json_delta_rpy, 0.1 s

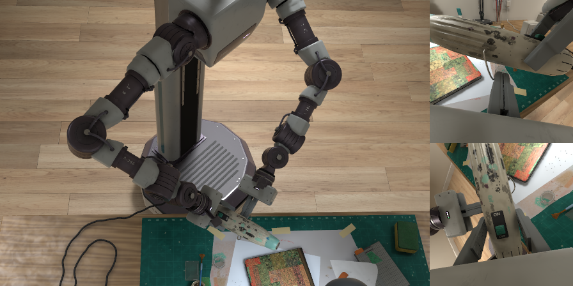R 443 -363 137, 42 45 -79, 21 -89 -40, 55. L 476 -333 108, 21 -90 -37, -98 -17 -13, 0. Camera 800 -925 1614, -32 42 -85, 73 68 6

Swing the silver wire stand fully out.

{"right": {"grip": 0.44}, "left": {"position": {"x": 7.3, "y": 1.3, "z": 0.9}}}
